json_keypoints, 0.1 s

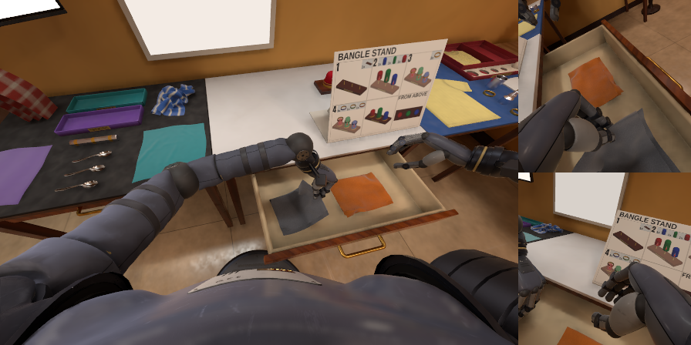R 398 -416 901, 16 55 -82, 91 23 34, 25, tips 15 27 125, 21 67 126, 4 67 126, -12 67 122, -28 69 109. L 351 -215 770, -27 5 -96, -15 98 10, 0, tips 16 -40 126, 22 -54 127, 4 -52 127, -13 -47 122, -28 -48 109. Base. Head -3 58. Camera 119 -4 1303, 53 -3 -85, -5 -100 0
{"right": {"points": [377.9, -481.6, 999.9, 377.1, -421.1, 893.8, 418.3, -410.6, 909.1], "thumb": [15.2, 26.6, 124.7], "index": [20.7, 66.5, 125.6], "middle": [3.8, 67.0, 125.6], "ring": [-12.4, 67.3, 121.9], "little": [-27.9, 69.4, 109.2]}, "left": {"points": [383.8, -221.3, 885.0, 349.8, -205.0, 770.6, 352.8, -224.7, 768.7], "thumb": [15.9, -39.7, 125.8], "index": [21.7, -53.8, 126.7], "middle": [3.9, -52.0, 126.8], "ring": [-12.9, -47.1, 122.0], "little": [-27.6, -48.5, 109.4]}, "base": [0.0, 0.0, 0.000], "head": [-0.054, 1.012]}

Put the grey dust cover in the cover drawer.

{"right": {"points": [378.0, -481.7, 999.9, 377.2, -421.3, 893.8, 418.3, -410.7, 909.1], "thumb": [15.3, 26.7, 124.7], "index": [20.7, 67.0, 125.5], "middle": [3.7, 67.4, 125.3], "little": [-27.8, 69.4, 109.1]}, "left": {"points": [385.3, -232.5, 873.8, 351.4, -215.2, 759.6, 354.4, -234.8, 757.4], "thumb": [21.0, -86.7, 98.2], "index": [17.9, -26.1, 113.2], "middle": [5.5, -37.2, 118.8], "ring": [-12.8, -46.7, 121.8]}, "base": [-0.1, 0.0, 0.000]}
